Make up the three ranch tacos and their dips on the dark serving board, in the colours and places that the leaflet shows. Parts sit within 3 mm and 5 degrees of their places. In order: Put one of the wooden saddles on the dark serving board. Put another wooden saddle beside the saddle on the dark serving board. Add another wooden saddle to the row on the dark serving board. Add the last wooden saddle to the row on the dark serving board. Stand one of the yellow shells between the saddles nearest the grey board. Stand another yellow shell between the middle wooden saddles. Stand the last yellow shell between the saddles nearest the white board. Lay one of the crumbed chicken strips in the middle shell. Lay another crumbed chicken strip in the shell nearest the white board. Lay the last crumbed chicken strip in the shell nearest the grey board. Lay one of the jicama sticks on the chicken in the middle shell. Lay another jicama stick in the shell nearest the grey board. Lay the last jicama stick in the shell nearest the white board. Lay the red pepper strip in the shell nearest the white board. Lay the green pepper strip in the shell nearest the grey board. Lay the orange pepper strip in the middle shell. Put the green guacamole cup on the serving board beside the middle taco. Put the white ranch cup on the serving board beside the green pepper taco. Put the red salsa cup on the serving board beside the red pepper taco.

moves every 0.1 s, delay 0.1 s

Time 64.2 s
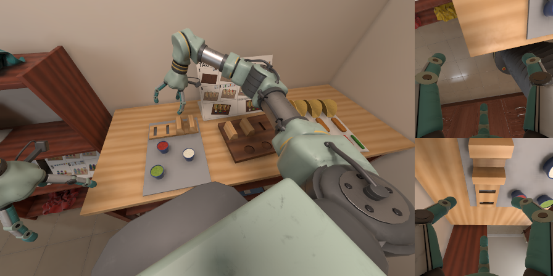C550 R460599378464593493473482406110t500437646i554532646m446532647e543558351 L402598276500600500587500549142t500582647i571459647m429459647e362544218 E471550

R496544493
R500532497
R501520498
R501509499500500500500
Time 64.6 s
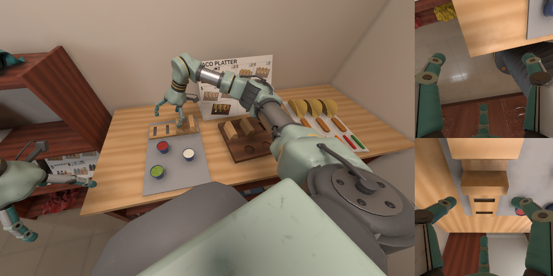C551 R458614375463593493472482406110t500437646i554532646m446532647e543568349 L402598276500600500587500549142t500582647i571459647m429459647e362544218 E471550

hold
hold
R502499499
hold
hold
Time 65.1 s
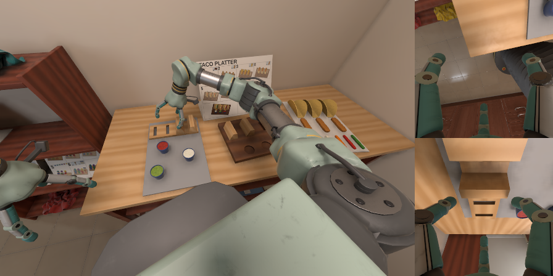C551 R458616375464593493472481406110t500437646i554532646m446532647e543570349 L402598276500600500587500549142t500582647i571459647m429459647e362544218 E471550

hold
R501500499t500498500i502501500m498501500
R502505499
R502511499
R502516499
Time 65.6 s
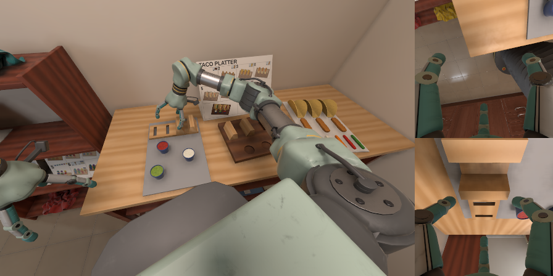C551 R458617375464593493472481406113t500436646i555532647m445532647e543570349 L402598276500600500587500549142t500582647i571459647m429459647e362544218 E471550

R502517499
R502513498
R501509499t500507500i496497500m504497500
R501504499t500514500i490494500m510494500
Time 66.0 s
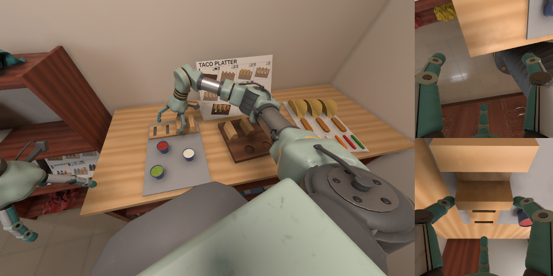C551 R459623375464593493472481406113t500435646i556533647m445533647e544574348 L402598276500600500587500549142t500582647i571459647m429459647e362544218 E471550

Rt500512500i490494500
Rt500496500i500499500m510494500
Rt500496500i498497500m500499500
Rt500501501i493494501m503498500
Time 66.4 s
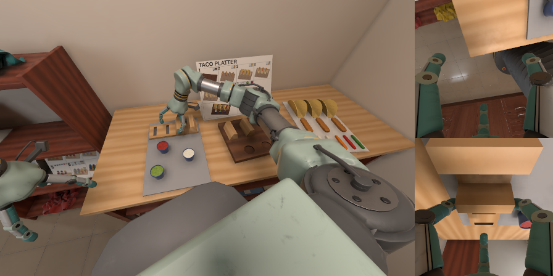C551 R458624375463593493472481406099t500441647i552531646m455526647e544575348 L402598276500600500587500549142t500582647i571459647m429459647e362544218 E471550

hold
Rt500508500i490494500m506497499
Rt500508500
hold
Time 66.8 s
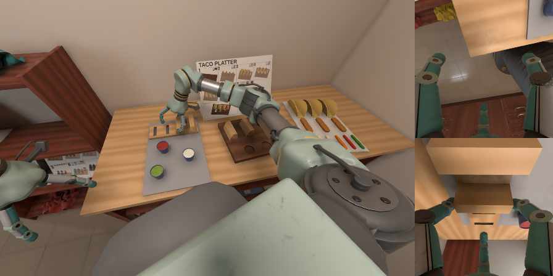C551 R459624375464593493472482406094t500441647i549530647m458524646e543575348 L402598276500600500587500549142t500582647i571459647m429459647e362544218 E471550

hold
hold
R501495499
R501490499
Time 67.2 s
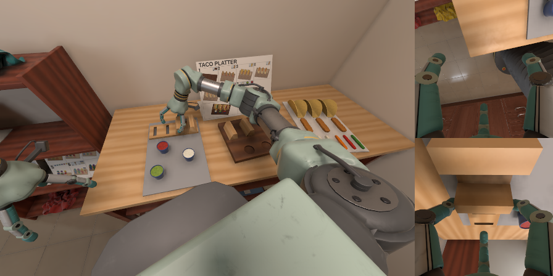C551 R459624375464593493472482406092t500441647i548530647m460523646e543574348 L402598276500600500587500549142t500582647i571459647m429459647e362544218 E471550

R501483499
R502477499
R509468499
R520459499
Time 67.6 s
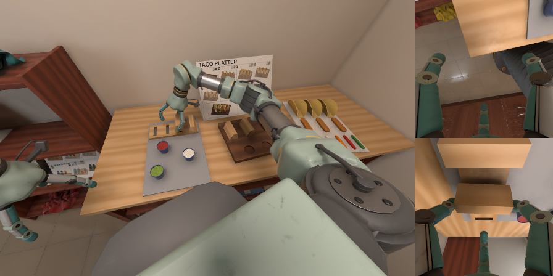C551 R459618375463593493472482406092t500441647i547531647m460523646e544572349 L402598276500600500587500549142t500582647i571459647m429459647e362544218 E471550

R537459499
R552468499499499500500
R563482500499498500500
R567492500
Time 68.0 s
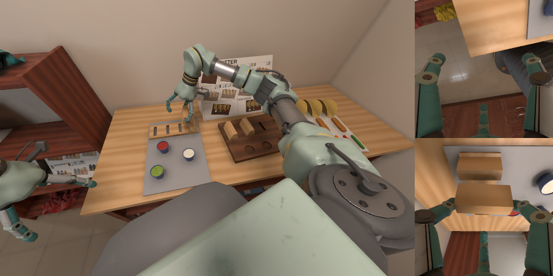C551 R473605375463593493472482406092t500441647i547531647m460523646e555564350 L402598276500600500587500549142t500582647i571459647m429459647e362544218 E471550

R568497500500498500500
R567499499
R567499499
R567499499499499500500
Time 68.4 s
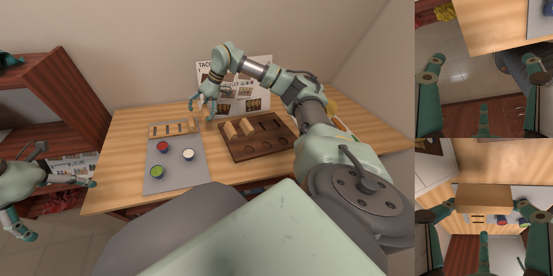C551 R497605375463593492474481405092t500441647i547531647m460523646e576563345 L401598276500600500587500549142t500582647i571459647m429459647e362544218 E471550

R567499499499498500500
R567498499
R567498499
R567499499500499499500
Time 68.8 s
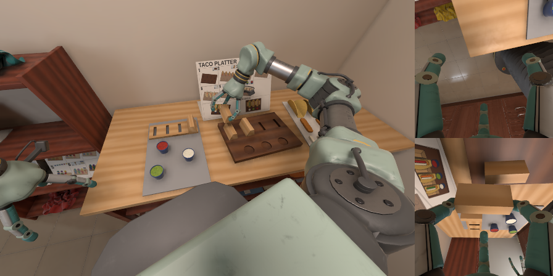C551 R522605375463592491476481405092t500441647i547531647m460523646e595561337 L401598276500600500587500549142t500582647i571459647m429459647e362544218 E471550

R566499499500498499500
R566499500
R566499499500498500500
R566499499
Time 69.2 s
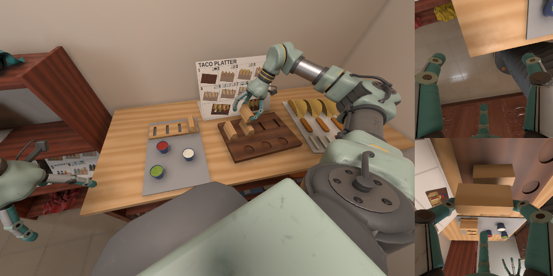C551 R546605376464593490478481404092t500441647i547531647m460523646e609558327 L401598276500600500587500549142t500582647i571459647m429459647e362544218 E471550

R558506499
R545516499
R527523499500499499500
R512524498
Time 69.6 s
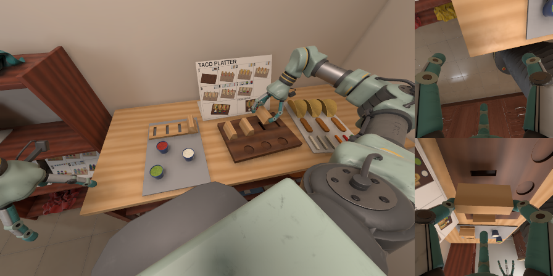C550 R565607376463592490479481404092t500441647i547531647m460523646e617556318 L401598276500600500587500549142t500582647i571459647m429459647e361544218 E471550

R503521499
R500516498
R499510498
R500504498
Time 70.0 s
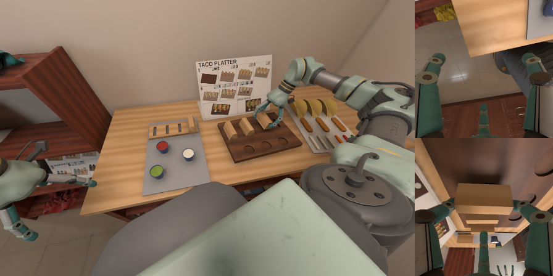C551 R568617376464593489479481404092t500441647i547531647m460523646e617557317 L401598276500600500587500549142t500582647i571459647m429459647e362544218 E471550

R500501498
hold
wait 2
R499499499
R499501500501498500500t500506500i494493500m499500501
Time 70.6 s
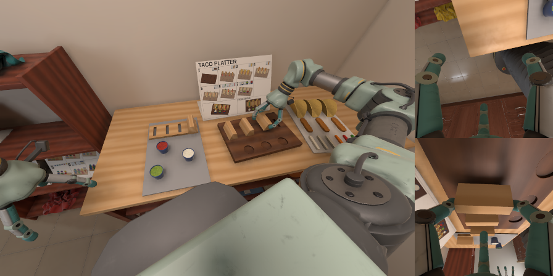C551 R568618376464593489479481404092t500441647i547531647m460523646e617558317 L401598276500600500587500549142t500582647i571459647m429459647e361544218 E471550

R499505501501496501500t500505500i495493500m499501501
R499508501m498501500
R499510501501498500500
R499509500i496494500
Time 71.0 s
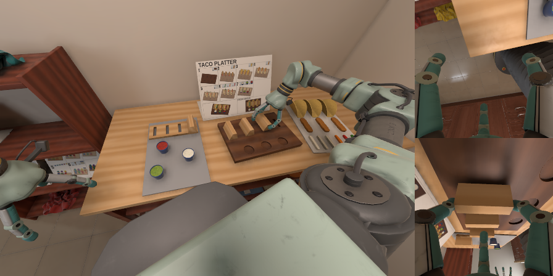C550 R568620377464592489483481403093t500441647i547531647m459524647e617558318 L401598276500600500587500549142t500582647i571459647m429459647e361544218 E471550

R500507499t500504500
hold
hold
hold
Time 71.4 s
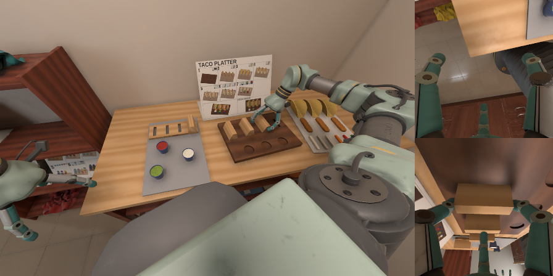C550 R568623377464593489483482403094t500441647i548531647m458524646e616559318 L401598276500600500587500549142t500582647i571459647m429459647e361544218 E471550

Rt500502500i498497500
R499498499t500499500i501500500
Rt500498500i502501500m498501500
R499497499t500497500i503501500m497502500
R500496498t500496500i503502500m496502500
R500495498t500493500i508503500m488507500
R500491498t500496500i507501500m488507500
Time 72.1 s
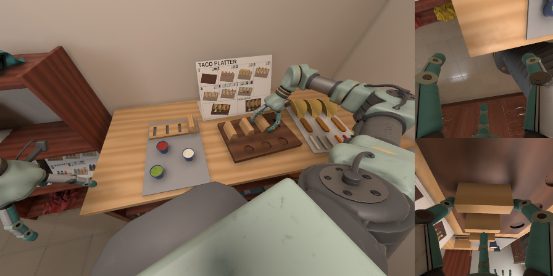C551 R568623377464593489483482403102t500437647i551533647m455526646e616559318 L401598276500600500587500549142t500582647i571459647m429459647e362544218 E471550

R499486499t500501500i499496500m495503500
R498473499t500504500i498497500m498501500
R497459499i498498500
R490448499500501500500
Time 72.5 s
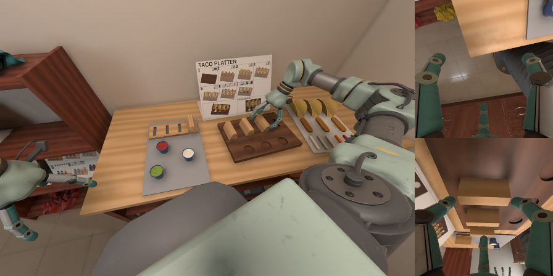C551 R568616377464593489483482403109t500437647i553531647m447531646e616558318 L401598276500600500587500549142t500582647i571459647m429459647e361544218 E471550

R481445498
R466457498499502500500
R451474499
R441490500500502500500
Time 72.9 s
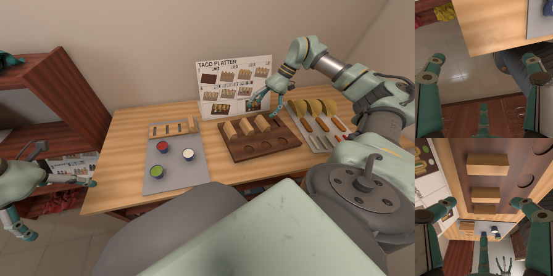C550 R559599377464593490481482403109t500437647i553531647m446531646e615555321 L401598276500600500587500549142t500582647i571459647m429459647e361544218 E471550

R437497500500502500500
R437498499
R437498499500502500500
R437498499
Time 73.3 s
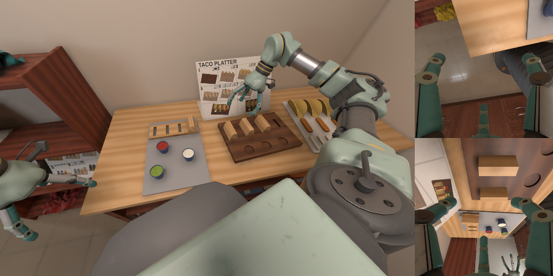C551 R537598377464593490479482404109t500437647i553531647m446531646e605558330 L401598276500600500587500549142t500582647i571459647m429459647e362544218 E471550

R437498499500502501500
R437498499500502501500
R438498500
R438499499500502500500
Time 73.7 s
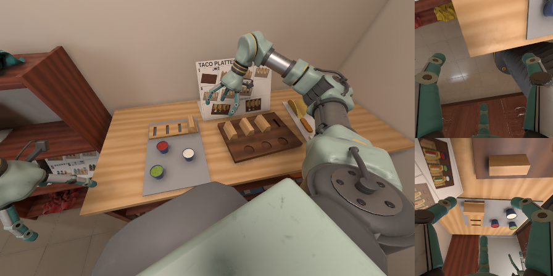C551 R513598378463593491477481405109t500437647i553531647m446531646e591561339 L401598276500600500587500549142t500582647i571459647m429459647e362544218 E471550

R438499499
R438498499500502500500
R438498500
R444508499501502500500
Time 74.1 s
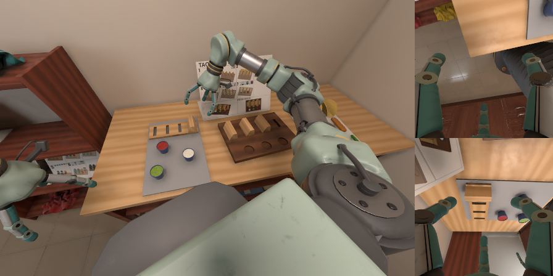C551 R493598378464593491475481405109t500437647i553531647m446531646e573562347 L401598276500600500587500549142t500582647i571459647m429459647e362544218 E471550

R453522499501502500500
R469534499
R484538499500501501500
R495533500
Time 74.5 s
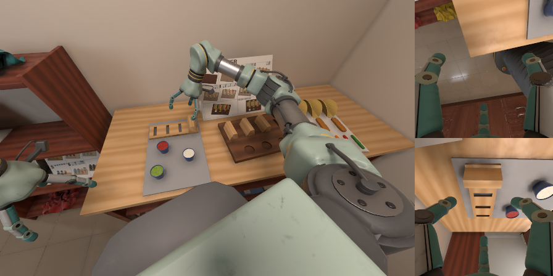C551 R475607378464593492473481406109t500437647i553531647m446531646e557565349 L402598276500600500587500549142t500582647i571459647m429459647e362543218 E471550

R500523500
R501512499
R501505498
hold
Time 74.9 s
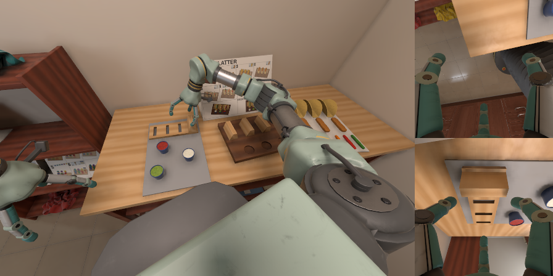C551 R474615378463593492473481406109t500437647i553531647m446531646e556571348 L402598276500600500587500549142t500582647i571459647m429459647e362544218 E471550

hold
hold
R501500500t500498500i503501500m498501500
R501506500500501500500
R502513499m498501500
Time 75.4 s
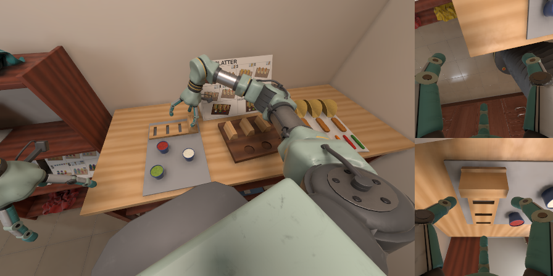C551 R474616378463593492473481406111t500437647i555532647m445531647e557572348 L402598276500600500587500549142t500582647i571459647m429459647e362544218 E471550

R502517499
R502518499
R501514500
R500510499t500506500i496498500m504498500
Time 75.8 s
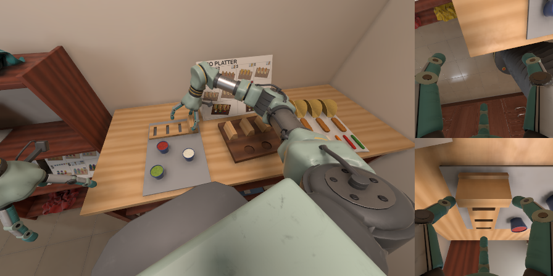C551 R474622378463593492472481406113t500436647i556532647m444532647e557575347 L402598276500600500587500549142t500582647i571459647m429459647e362544218 E471550

Rt500513500i490494500m510494500
Ri490494500m511494500
Rt500496500i501500500m510494500
Rt500497500i497497500m501500500
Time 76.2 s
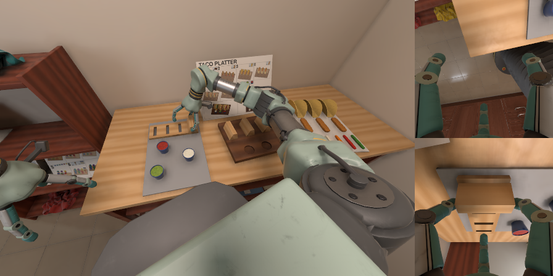C551 R474624378463593492472481406098t500443647i551531646m453527647e557577347 L402598276500600500587500549142t500582647i571459647m429459647e362544218 E471550

Rt500501500i493494500m502499500
hold
Rt500508500i491494500m506497500
Rt500508500i490494500m506497500
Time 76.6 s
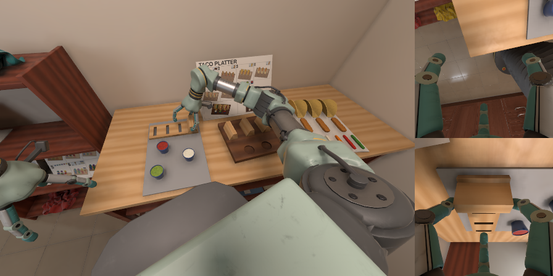C551 R474624378463593492472481406097t500440647i550529646m456525647e557577347 L402598276500600500587500549142t500582647i571459647m429459647e362544218 E471550

Rt500508500
R501499499
hold
R501498499
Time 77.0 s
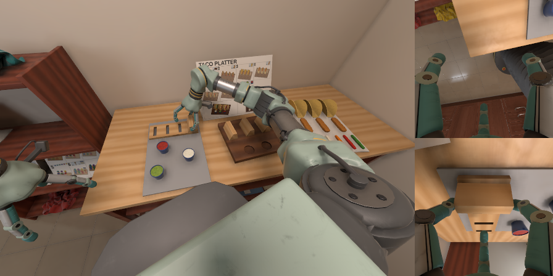C551 R474624378463593492472481406092t500441646i548531646m461523647e557577347 L402598276500600500587500549142t500582647i571459647m429459647e362544218 E471550

R500493499
R500487499
R501480499
R505476500
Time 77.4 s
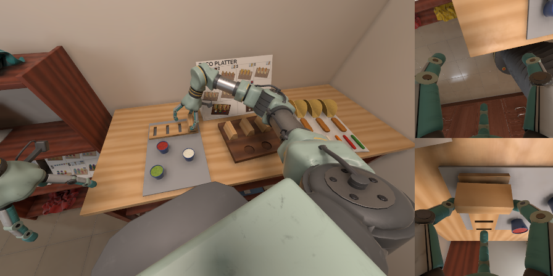C551 R474622378463593492472481406091t500441646i547531647m461523647e557576347 L402598276500600500587500549142t500582647i571459647m429459647e362544218 E471550

R517469505
R530465510
R544467516501499500500
R554475518
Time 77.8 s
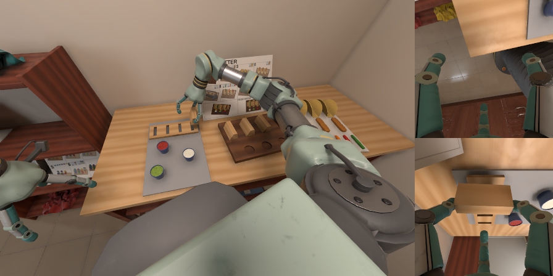C551 R481611381463593493472481406091t500441646i547531647m461523647e561570348 L402598276500600500587500549142t500582647i571459647m429459647e362544218 E471550

R560483519500499500500
R561488518500499500500
R562492516500498500500
R563495514
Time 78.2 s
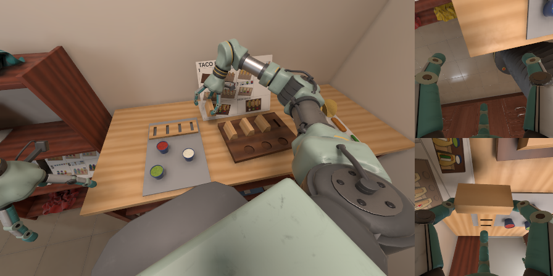C551 R502605388463593492473482405091t500441646i547531647m461523647e574564346 L401598276500600500587500549142t500582647i571459647m429459647e362544218 E471550

R564497510
R564498507500499499500
R564498504
R564498501500499499500
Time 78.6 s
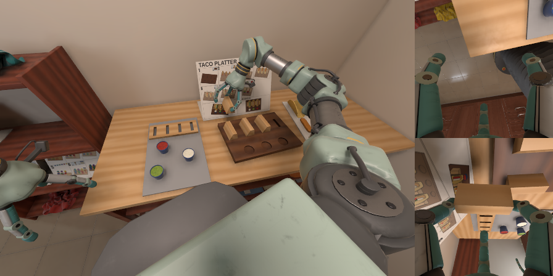C551 R525605392463593492475482405091t500441646i547531647m461523647e587561341 L401598276500600500587500549142t500582647i571459647m429459647e362544218 E471550

R564498497500499500500 L500499499
R564498494500498500500
R564498491
R563498489
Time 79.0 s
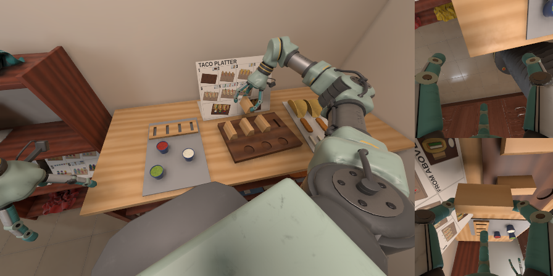C551 R549605392463593491477482405091t500441646i547531647m461523647e599558334 L401598276500600500587500549142t500582647i571459647m429459647e362544218 E471550

R563498486500499500500
R562499485
R561502484500498499500
R558506483
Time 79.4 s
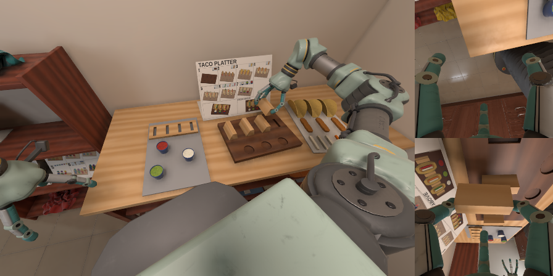C551 R572605387463593491478482404091t500441646i547531647m461523647e610556325 L401598276500600500587500549142t500582647i571459647m429459647e361544218 E471550

R548513485
R535518489
R518521493
R507521497
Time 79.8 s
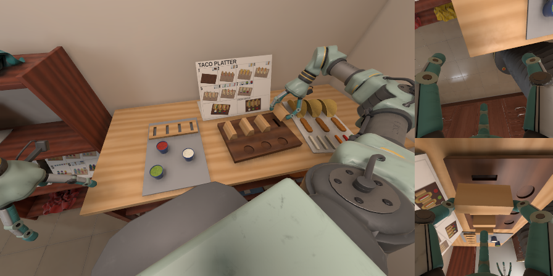C550 R589610383464593490479482404091t500441646i547531647m461523647e616555319 L401598276500600500587500549142t500582647i571459647m429459647e361544218 E471550

R501517498
R499513499
hold
R499502498
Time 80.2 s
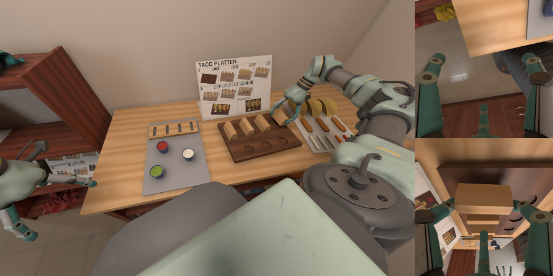C551 R590617383464593490479481404091t500441646i547531647m461523647e617557318 L401598276500600500587500549142t500582647i571459647m429459647e361544218 E471550

hold
hold
hold
R500499499500499500500
R499502499500497500500t500506500i495493500m499500500
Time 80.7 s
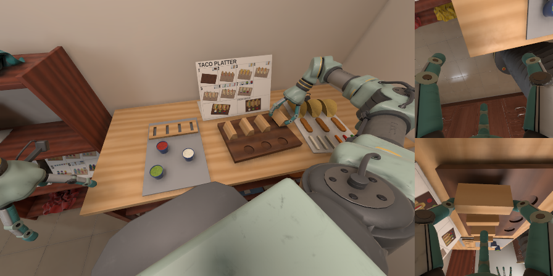C551 R590618383464593490479482404091t500441646i547531647m461523647e617557318 L401598276500600500587500549142t500582647i571459647m429459647e361544218 E471550

R498505500501496500500m498501500
R498509500501496500500t500505500
R499511499i496493500m498501500
R499510498i496494500
